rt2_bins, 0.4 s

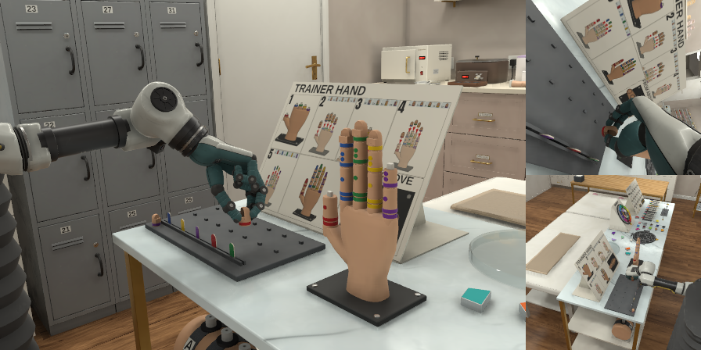R 442 -371 72, -5 -47 -88, 99 -12 0, 11, tips 15 34 124, 24 61 125, 6 60 125, -10 43 56, -22 42 51. Base. Camera -3 -1021 331, 58 78 -24, 79 -61 -5

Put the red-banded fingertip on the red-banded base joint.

0 135 84 160 129 124 146 255 128 128 128 128 128 128 128 128 128 128 128 128 128 128 128 128 128 128
